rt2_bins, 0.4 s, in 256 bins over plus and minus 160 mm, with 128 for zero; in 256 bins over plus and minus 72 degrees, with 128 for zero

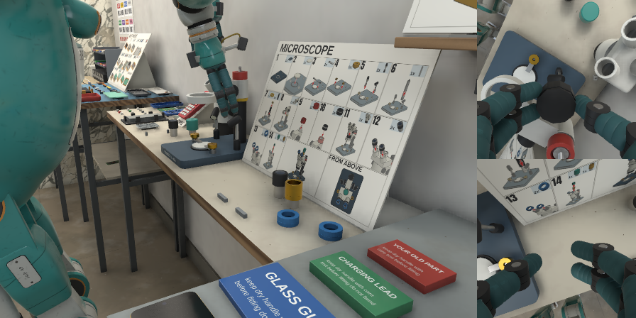R 417 -163 153, 29 -8 -95, -31 -95 -2, 27, tips 0 -22 146, 12 22 146, -12 21 146. L 483 70 249, -4 3 -100, 88 47 -2, 27, tips 0 23 145, 12 -21 147, -12 -21 146. Base. Camera 34 -898 305, 46 83 -31, 87 -49 0

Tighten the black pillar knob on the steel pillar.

0 117 183 147 125 117 206 200 128 128 128 128 128 128 128 128 128 162 91 140 129 128 201 229 128 128 128 128 128 128 128 128 128 128 128 128
